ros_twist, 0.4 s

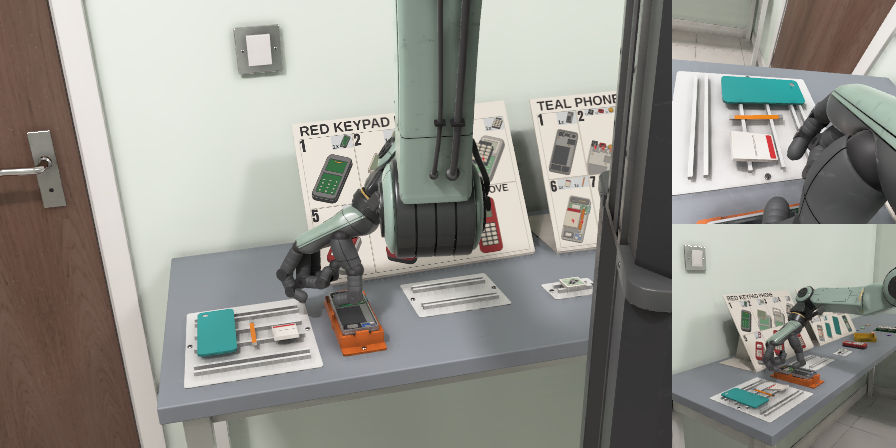R 313 -338 840, 2 31 -95, 99 -11 -2, 26, tips 22 25 129, 22 88 130, 7 52 89, -13 48 80. Base. Camera 8 562 1350, 27 -89 -37, -96 -26 -6

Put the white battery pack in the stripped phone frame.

twist: {linear: {x: 0.061, y: 0.044, z: -0.002}, angular: {x: 0.12, y: 0.01, z: 0.67}}
gripper: {position: 0.026}
thumb: {thumb_x: 0.000, thumb_y: 0.000, thumb_z: 0.000}
index: {index_x: 0.000, index_y: 0.000, index_z: 0.000}
middle: {middle_x: 0.000, middle_y: 0.000, middle_z: 0.000}
ring: {ring_x: 0.000, ring_y: 0.000, ring_z: 0.000}
cmd_vel: {linear: {x: 0.000, y: 0.000}, angular: {z: 0.000}}
